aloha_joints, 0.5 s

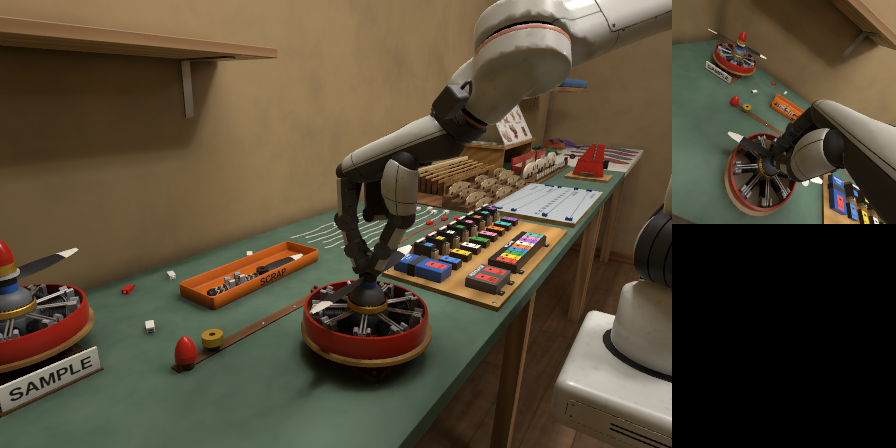R joints -62 -7 114 -59 67 63, 394 382 127, 5 5 -100, 100 -1 5, 0, tips 21 57 176, 33 72 178, 9 75 175, -14 58 85, -30 58 77. Torso joints 327. Base. Camera 111 821 334, 59 -76 -29, -79 -62 1
[-1.075, -0.128, 1.998, -1.032, 1.167, 1.098, 0.00, 0.021, 0.057, 0.176, 0.033, 0.072, 0.178, 0.009, 0.075, 0.175, -0.014, 0.058, 0.085, -0.030, 0.058, 0.077, 0.327, 0.000, 0.000, 0.000]

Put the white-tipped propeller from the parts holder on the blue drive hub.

[-1.071, -0.128, 1.977, -1.015, 1.201, 1.052, 0.00, 0.022, 0.066, 0.173, 0.033, 0.069, 0.177, 0.009, 0.074, 0.176, -0.015, 0.061, 0.079, -0.031, 0.059, 0.073, 0.327, 0.000, 0.000, 0.000]
